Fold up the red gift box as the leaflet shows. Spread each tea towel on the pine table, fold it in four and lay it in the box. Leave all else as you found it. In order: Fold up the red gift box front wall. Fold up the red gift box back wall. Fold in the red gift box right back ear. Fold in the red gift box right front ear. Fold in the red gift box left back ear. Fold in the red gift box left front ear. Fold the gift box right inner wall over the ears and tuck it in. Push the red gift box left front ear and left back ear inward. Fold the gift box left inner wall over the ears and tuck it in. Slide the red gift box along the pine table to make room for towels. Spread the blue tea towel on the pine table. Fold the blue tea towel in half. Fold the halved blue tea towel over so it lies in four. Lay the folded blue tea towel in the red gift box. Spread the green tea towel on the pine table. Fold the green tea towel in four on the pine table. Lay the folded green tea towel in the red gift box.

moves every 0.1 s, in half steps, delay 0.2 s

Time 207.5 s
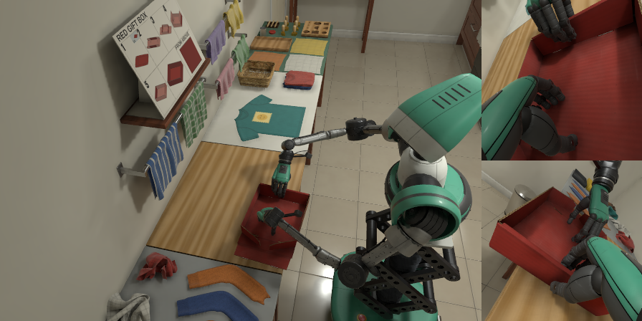C543 R532816531494598480470479407020t515532625i516567625m503567626r487564620l473563609e620767582 L515820489499600500517500402059t515489624i521415625m504414625r488415622l474417611e580785412

Rt500492499i502506501m501504500r501507501
Rt500495500i503506501m501501500r501508501
Ri506505501m501498500r501503501
Rt500501500m500496500r500499500
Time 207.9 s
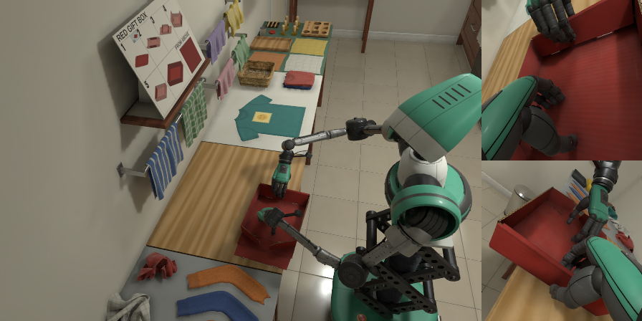C543 R532816532494598480470479407032t515525624i517573625m504572625r487572621l473570609e620767582 L515820489499600500517500402059t515489624i521415625m504414625r488415622l474417611e580785412

R494502500501502498500i503499500r500496500
R493500502505506497500i500496500m500496500r500495500
R493504502510504495500i499495500m500496499
R494508500512502495500i499495500m500495499
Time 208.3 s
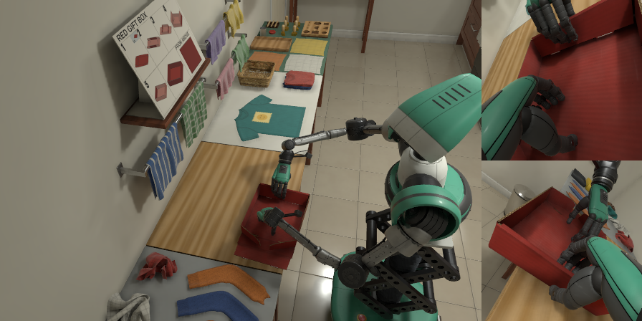C543 R532816532494598481468480407032t515526624i522574625m504571626r487570621l473570609e620767582 L515820489499600500517500402059t515489624i521415625m504414625r488415622l474417611e580785412

R494510498515500494500i500495500
R494510498515500494500m500496499
R494512498514500493500
R496512499514500493500i500498499
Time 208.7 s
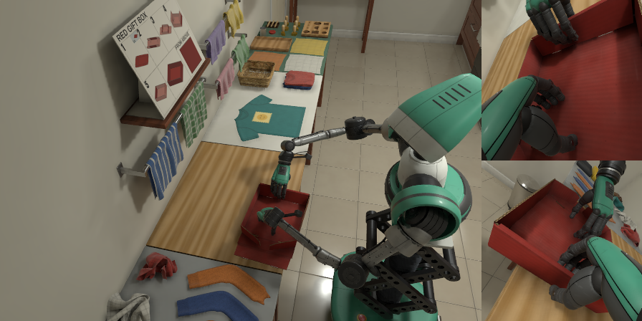C543 R532817531497600491468491406028t515526624i521569626m504568625r488568621l473570609e618765581 L515820489499600500517501402059t515489624i521415625m504414625r488415622l474417611e580785412

R496512499516500493500
R494512498515500494500i500498500
R496512499512500495500i500498500m500499500
R497510500508500496500
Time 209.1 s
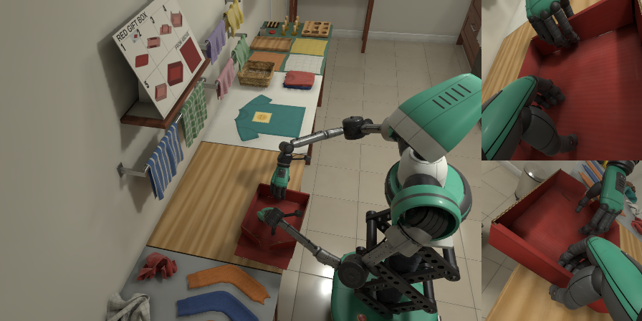C543 R532818531501600501467501405027t515526624i521568625m504568625r488568621l473570609e615764580 L515820489499600500517501402059t515489624i521415625m504414625r488415622l474417611e580785412

R496508502
Ri500497500m500500501
hold
hold
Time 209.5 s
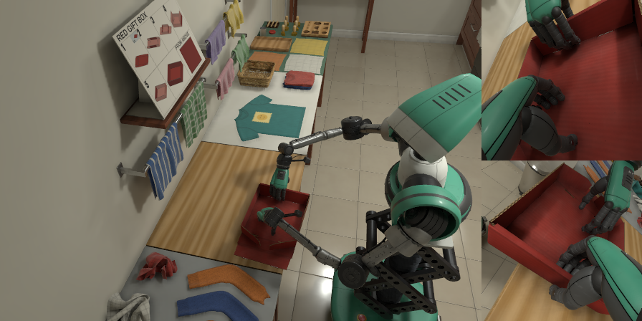C543 R531819531502600505467505406027t515526624i521568626m504569626r488568621l473570609e614764579 L515820489499600500517501402059t515489624i521415625m504414625r488415622l474417611e580785412

hold
Rt500503500r500497500l499497500
Rt500504500i500498500r500496500l499495500
R497506503t500504500r500496500l500495500
Rt500504500r500501500l500495500
Rt500504500r500501500l500495500
Rt500500499i500496499r500499500l500499500
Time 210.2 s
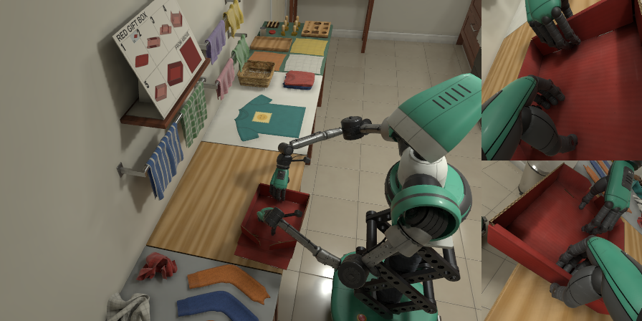C543 R531818531502600505467505406024t515530624i521568626m504569626r487566622l473565609e614763579 L515820489499600500517501402059t515489624i521415625m504414625r488415622l474417611e580785412

Rt501517495i499487497m500494498r500497499
Rt503532486i499479493m500489496r500495498
Rt505540479i499474490m501486495r501493498
R497504503
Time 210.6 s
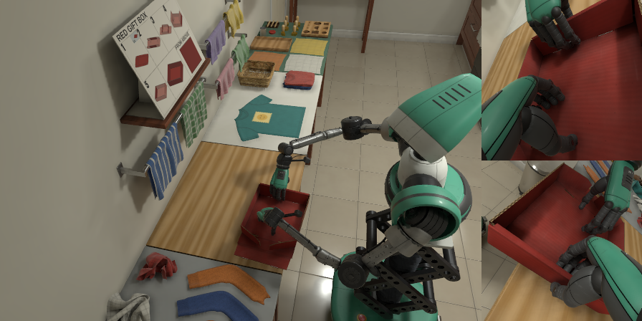C543 R531819531502600505467505406020t515532624i521567626m504567625r487566621l473563609e614763579 L515820489499600500517501402059t515489624i521415625m504414625r488415622l474417611e580785412

Ri499474490l500499500
R499502502m500487495
hold
hold
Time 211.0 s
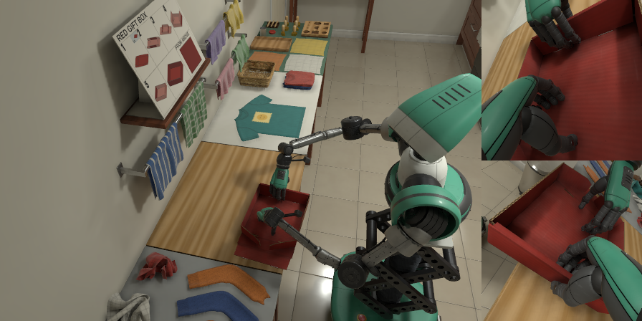C543 R531819531502600505467505406017t516534623i523566625m505566625r488564621l473563609e614763579 L515820489499600500517500402059t515489624i521415625m504414625r488415622l474417611e580785412

R498500499
R498498499498500499500
R498498499t504535481r500495499
hold
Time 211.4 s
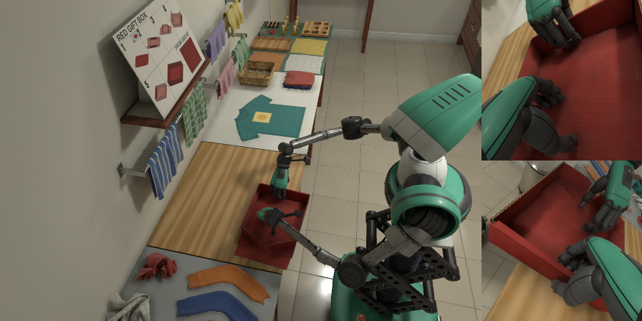C543 R532819532502600505467505406012t516536623i524563625m504564624r488563621l473563609e614764580 L515820489499600500517500402059t515489624i521415625m504414625r488415622l474417611e580785412

hold
R497496497m500492497r500495499
R497496497497500500500
Rt505534482i496478491m500490497r500495498l500499500
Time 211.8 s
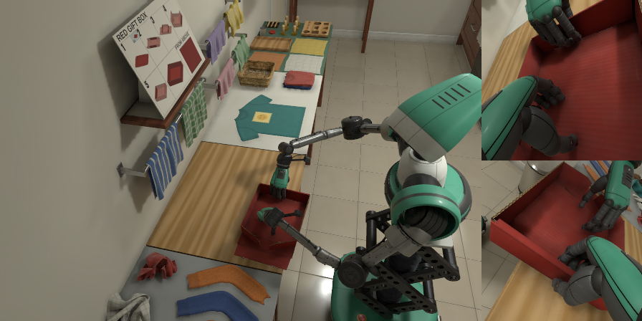C543 R532819532502600505467505406008t516538622i523561625m504562624r488561621l473563609e614764580 L515820489499600500517500402059t515489624i521415625m504414625r488415622l474417611e580785412

Rr500495498l500497500
hold
hold
hold
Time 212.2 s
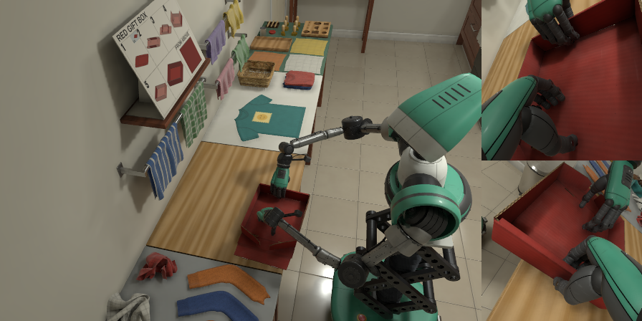C543 R532819532502600504467504406004t515540622i516558624m503559624r487559620l473560609e615764580 L515820489499600500517500402059t515489624i521415625m504415625r488415622l474417611e580785412

hold
hold
hold
Rt506533481
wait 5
R494498495
R494500495500500500500
R494502498
R494504498t505533481i503480491
R494506498
R496508499 L499532492
R496510499503500500500
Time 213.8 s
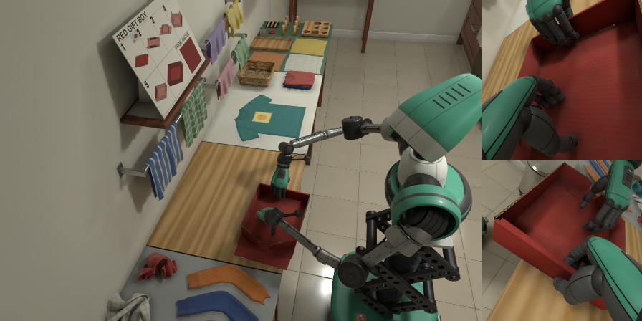C543 R532819532502600504467504406003t514540622i516558624m503559624r487558620l473560609e615764580 L515820489498600500517500402059t514489624i521415625m504414625r488415622l474417611e580785412

R494512500
R496512502
R496514502t504532482i503479491
hold
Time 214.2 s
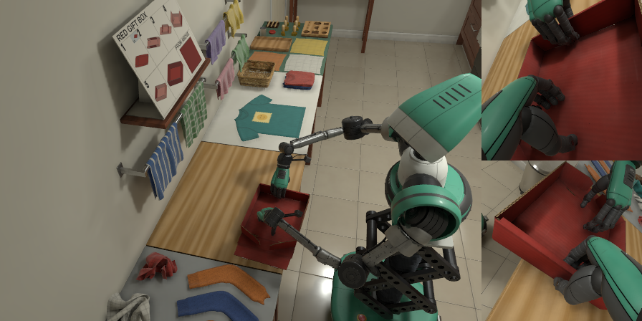C543 R532819532502600505468505406003t514540622i516558624m503559624r487559620l473560609e615764580 L515820489498600500517501402059t514488624i521415625m504414625r488415622l474417611e580785412

Ri501480491
Ri493486494
hold
hold
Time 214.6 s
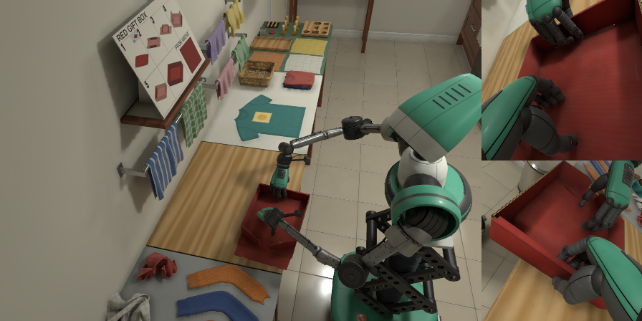C543 R531819532501600505467505406003t517540622i528558624m504558624r488558620l473560609e615764580 L515820489499600500517500402059t515489624i521415625m504414625r488415622l474417611e580785412

Rt503531483i497481492m501492496
R497514500i498480491 L501534493
hold
R497512500
R496508502
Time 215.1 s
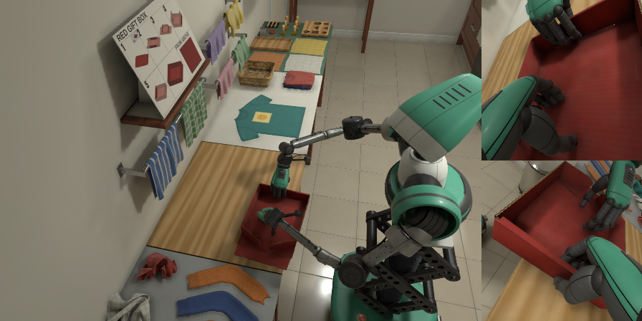C543 R532819532501600505467505406004t515541622i522560625m504560624r487559620l473560609e615764580 L515820489498600500518501402059t514488624i521415625m504414625r488415622l474417611e581785412

R496504502498500499500t505530483i500479490
R497500503
R497498503497502500500
R498496506t505531483i499478491m501490496r501495498l500498500
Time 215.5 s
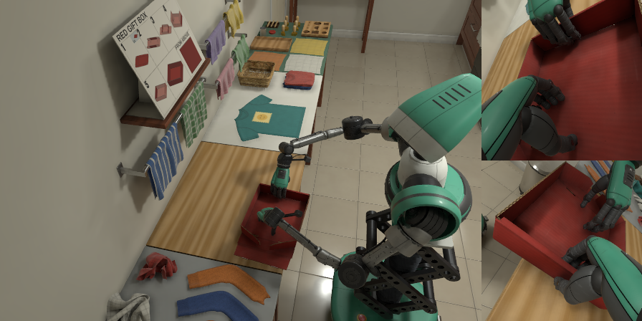C543 R532819533502600504468504405004t515541621i521560625m504560624r487559620l473560609e615764580 L515820489499600500518500402059t514489624i521415625m504414625r488415622l474417611e581785412

R498494506497500500500
R499494507497500500500 L499532492
R501494508497500500500i489481492l500498499
R502496510497500500500
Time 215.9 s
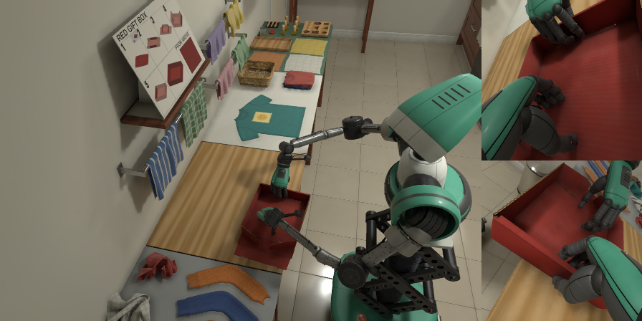C543 R532819533501600502467502406003t518541622i531559625m504560624r488559620l473558609e616764581 L515820489499600500517501401059t515488624i522415625m505414625r488415622l474417611e580785412

R499496510497500500500i491478490m500489495l502497499
R498496509497500500500i498473488m500486494
R498496509
Ri503472487l503497499
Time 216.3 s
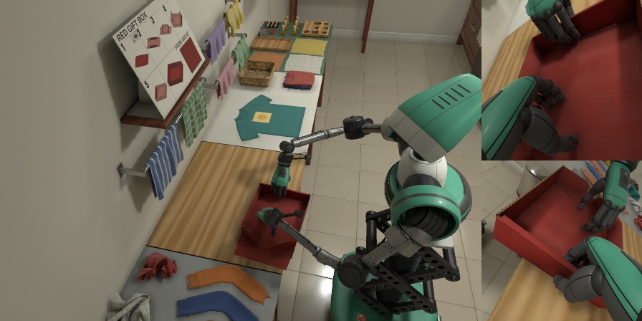C543 R533819533501600500468500405003t516543622i516561625m503561625r488560621l472559609e616764581 L515820489499600501517501401059t515488624i522414625m505414625r488415622l474417611e580785412

Rt503530483i502473487m502487494
hold
Rt501530484i499474488l501499499
hold
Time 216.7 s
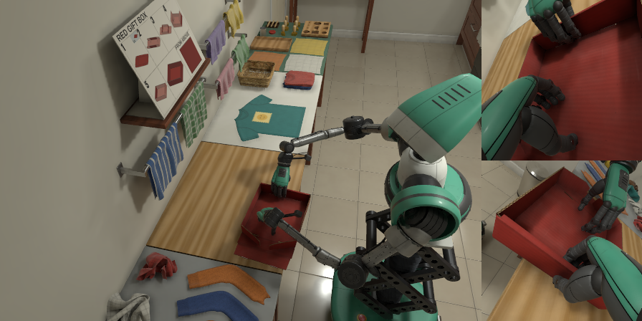C543 R533819533501600500468500405003t517542622i520560625m504560625r488560620l474559609e617764581 L515820489499600501517501401059t515488624i522414625m505414625r488415622l474417611e580785412

hold
R498498509503502500500
R498500509
R498502506504500498500
R498504506507500498500
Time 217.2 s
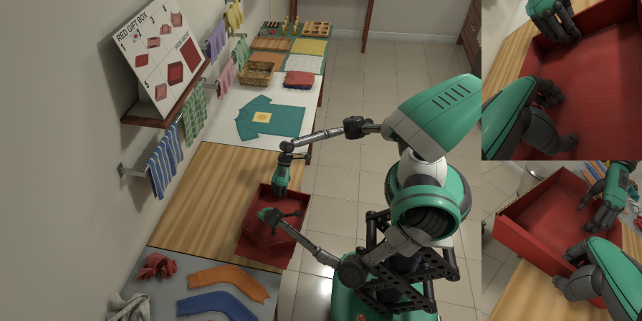C543 R533819533501600501467501405003t517542622i522561626m505560625r488560621l474559609e617764581 L515820489499600500517501401059t516488624i522414625m505414625r488415622l474417611e580785412

R498506506508502496500t500530483
R498510506508502496500l499500500
R498512506508500496500
R498514506510500495500
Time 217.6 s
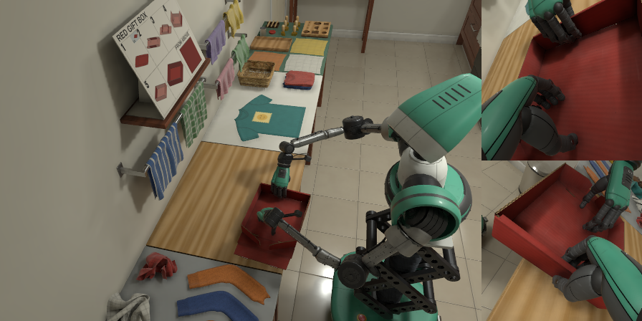C543 R533819533502600505467505406003t517542622i522560626m505560625r488560620l474559608e615764580 L515820489499600500517500401059t515488624i521414625m505414625r488415622l474417611e580785412

R496516505510500495500
R498518506510500495500
R498520506510500495500
R498522506510502495500
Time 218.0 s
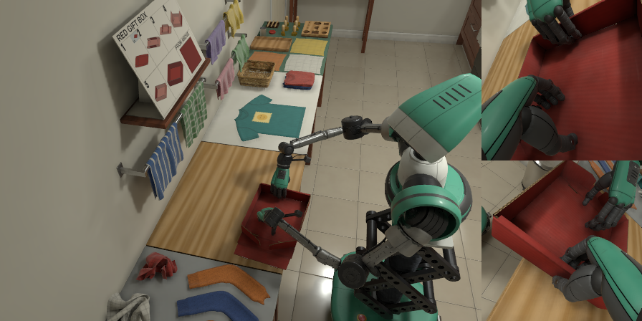C543 R532819533503599510468511406003t517542623i522560625m505560624r488559620l473559608e613763579 L515820489499600500517500402059t515488624i521414625m504414625r488415622l474417611e580785412

R498522506510502495500e494494498 L500534494
R498524506510500495500t499532482i498476489m500489495r500497499
Rt504536478i498477490m500490496r500498500
R498524509505500497500
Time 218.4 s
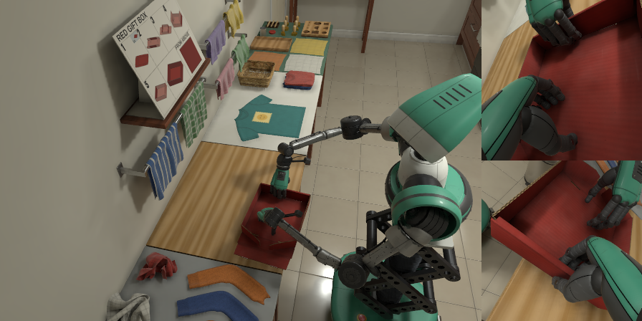C543 R532819532505599515467516407003t517541623i522559625m505559624r488558620l473559608e612761578 L516820489498600500517501402058t515487624i521415625m504414625r488415622l474417611e580785412

hold
hold
hold
hold
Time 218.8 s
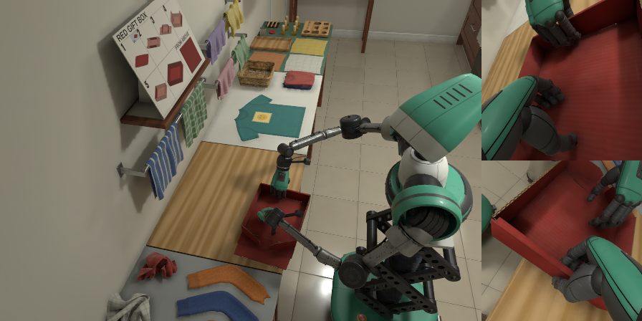C543 R533819532505598517468518407003t517541623i519559625m504559624r488558620l473559608e611761578 L516820489498600500518501402058t515487624i521415625m504414625r488415622l474417611e580785412

hold
R498520509498502499500 L498524493
R498518509493502499500 L498512493
R496514507492500501500 L497494495500498497500
R498510506492500501500 L498476496t500503500m500503500
R499508504490502502500 L498458499503498500500t500503500i500501500
R500504503490502502500 L500450497504500501500
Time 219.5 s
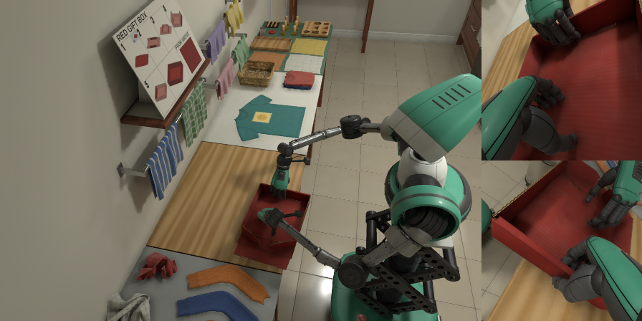C543 R532819533504599512468513406003t517541623i519559625m504559624r488558620l473559608e613762580 L516819488500600500518500402059t515489624i521415625m504415625r488415622l474417611e580785411

L501448490507502501500
R500504500499500502500 L500448484510502501500
L500454479512504502500
R497506500 L502462473512504502500
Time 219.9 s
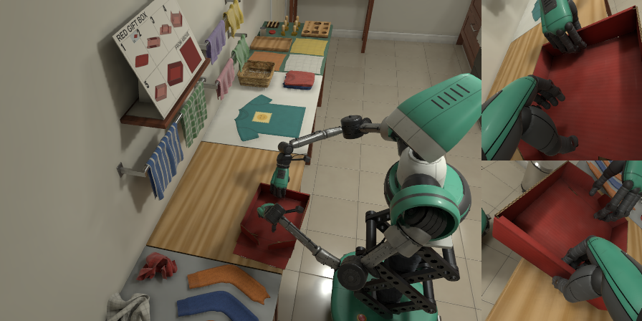C543 R532819533503600507468508406003t517541623i519560625m504559624r488559621l473559608e614763580 L516808486499600504518504402060t514491624i521415625m504416625r488415622l474417611e580783409

R496506502498498499500 L503472469513504500500
R496504502500496500500 L504482464513504500500
R493504502500496500500 L503488456514506502500
R493504502500496500500 L507490448516506500500
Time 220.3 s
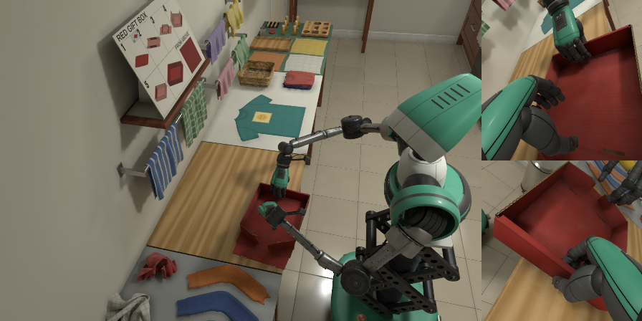C543 R532819533503600506469507405003t517541623i519560625m504559624r488559621l473559608e614763580 L516800481497599513515513402060t514491624i521416625m504416625r488415622l474417611e582784403

R492504504500494500500 L508492444516506500500
R492504504500492500500 L509494442514506502500
R490504502500492500500t504535479i500475489m500489495r500497499 L508498444514506502500
R492504501500494500500 L508500447513506500500
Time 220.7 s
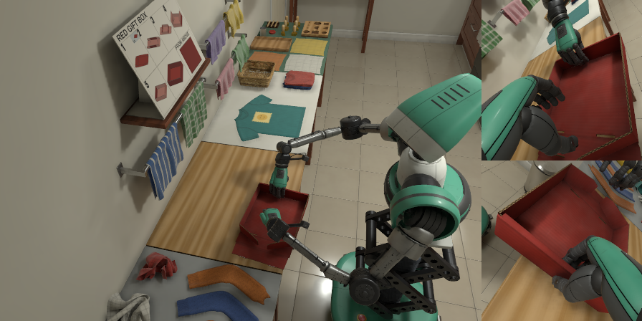C543 R531819533502600507473507404003t517542622i519560625m504559624r488558620l473559608e612763578 L518798470497597524510525404060t514491624i521416625m504416625r488415622l474417611e588785395

R493504502500494500500 L508502447511506499500
R493506502500494500500 L507502448511506499500
R493504502500494500500 L506502453511508499500
L505502460508506499500
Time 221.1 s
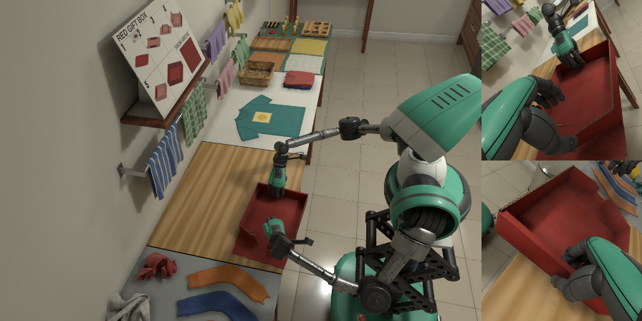C543 R529819534502600506477507403003t520541623i523560626m503558624r488557620l473559608e610762577 L520797459497594534506534406060t514491624i521416625m504416625r488415622l474417611e593786389

R496504502501496498500 L505502470506504500500
R496504502t500535479i496475488 L502502479506504500500
L502502488
hold
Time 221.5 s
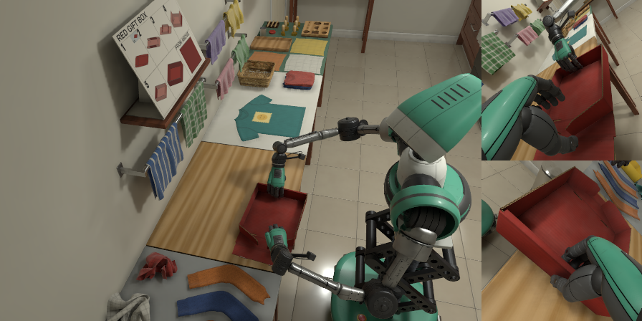C543 R528819534502600507480507402003t520541623i523560626m503558624r488556620l473559608e609762575 L522797452498592540502540408060t514491624i521416625m504416625r488415622l474417611e596786387

hold
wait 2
Rt499535479i498474488
L497500500
hold
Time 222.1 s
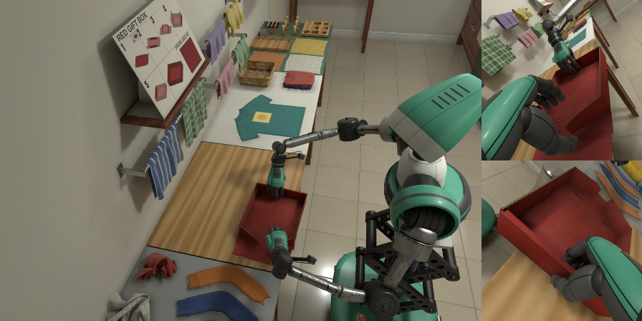C543 R528819534502600507480507402003t520541623i522560626m503558624r488556620l473559608e609762575 L522798451499591541502541409060t514491624i521416625m504416625r488415622l474417611e596786387

L499500502
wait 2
R498502499
R498500499
R498498499500498500500
R498498499500496500500
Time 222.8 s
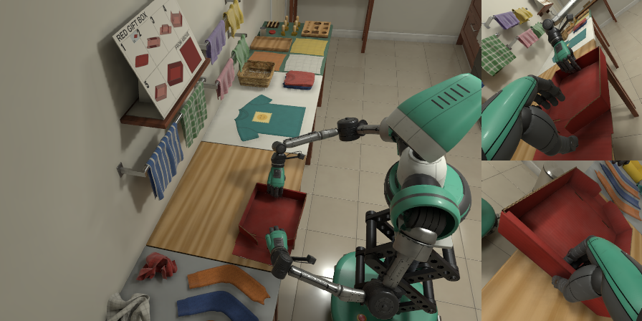C543 R528819534503600507481507402002t518541623i518560625m503558624r488556620l473559608e609762575 L522798451499591541502541409060t514491624i521416625m504416625r488415622l474417611e596786387

R500498500500496500500 L500500500
R500498500500496500500
R500498500500496500500
hold
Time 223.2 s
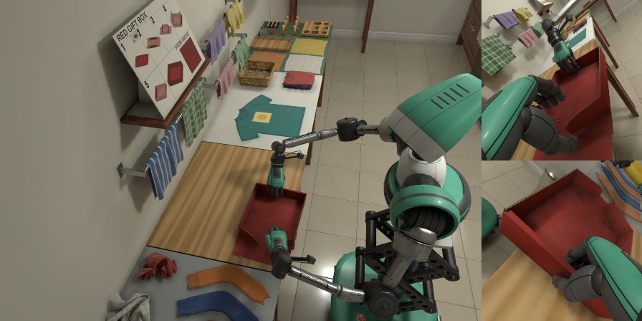C543 R528819534502600507484507402002t518542623i518560625m503558624r488556620l473559608e608762575 L521798451499591541502541409060t514491624i521416625m504416625r488415622l474417611e596786387

Rt500534479m502490495r500499500
hold
hold
hold
hold
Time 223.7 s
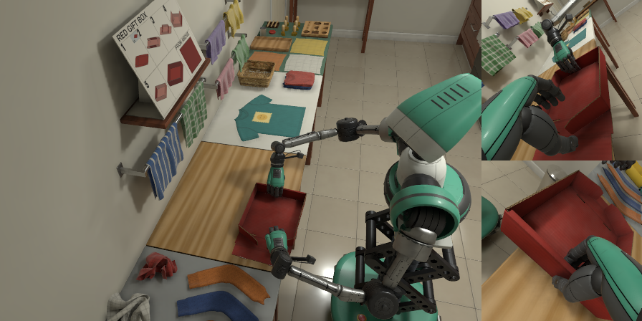C543 R528819534502600507484507401002t517542622i518560625m504558624r488556620l473559608e608762575 L521798451499591541502541409060t514491624i521416625m504416625r488415622l474417611e596786387

R504498498
hold
R503498500
R500498500502498501500
hold
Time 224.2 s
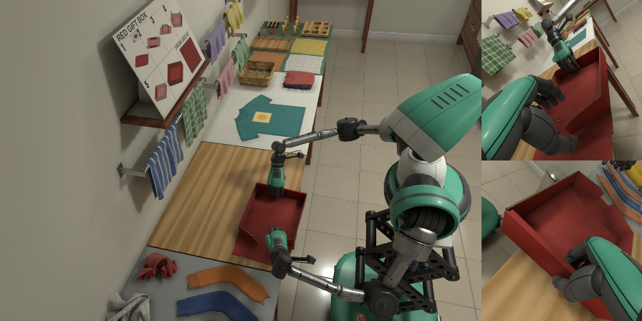C543 R528818534502600507484507401002t517542622i518560625m504558624r488556620l473559608e608762575 L521798451499591541502541409060t514491624i521416625m504416625r488415622l474417611e596786387

R500500500500500500500 Lt501499500i500502500m500501500r500501500l499494498
L500500500498498499500t501495500i500506500m500505500r500505500l499499498
L499500502500496497500l499503499
L497500500500494497500t500495500m500505500r500505500
